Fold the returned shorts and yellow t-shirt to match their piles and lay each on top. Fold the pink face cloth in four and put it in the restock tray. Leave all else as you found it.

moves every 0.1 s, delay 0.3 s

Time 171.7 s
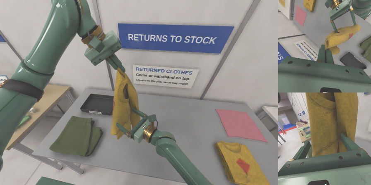C542 R488609324423509564564500577100e575617234 L488553338548587512414550487002e413555310 E510542

hold
hold
hold
hold
hold
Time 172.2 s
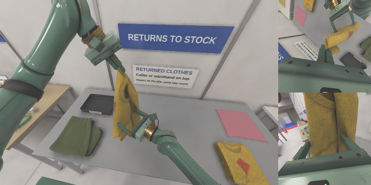C542 R489609325422509562563500578100e577616236 L488553338548587512414550487002e413555310 E510542

hold
hold
hold
hold
hold
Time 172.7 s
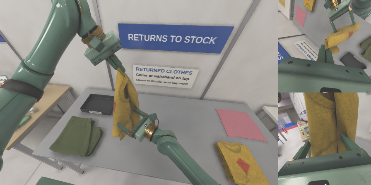C542 R489609325422509562563500578100e577616236 L488553338548587512414550487002e413555310 E510542

hold
hold
hold
hold
hold
